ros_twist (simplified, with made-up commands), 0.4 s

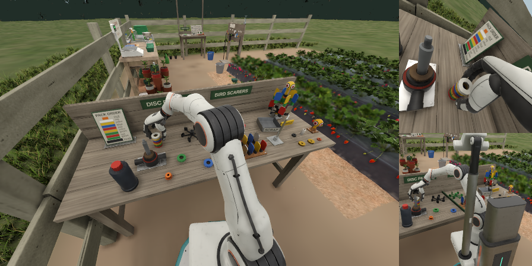R 651 389 77, -1 4 -100, 31 95 3, 63, tips 21 24 177, 34 108 178, 9 109 178, -14 57 94, -31 56 84. Base. Camera 25 153 670, 73 -4 -68, -6 -100 0

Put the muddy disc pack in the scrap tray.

twist: {linear: {x: -0.053, y: 0.008, z: 0.221}, angular: {x: 0.00, y: -0.01, z: -0.10}}
gripper: {position: 0.063}
thumb: {thumb_x: 0.000, thumb_y: 0.000, thumb_z: 0.000}
index: {index_x: 0.000, index_y: 0.000, index_z: 0.000}
middle: {middle_x: 0.000, middle_y: 0.000, middle_z: 0.000}
ring: {ring_x: 0.000, ring_y: 0.000, ring_z: 0.000}
little: {little_x: 0.000, little_y: 0.000, little_z: 0.000}
cmd_vel: {linear: {x: 0.000, y: 0.000}, angular: {z: 0.000}}
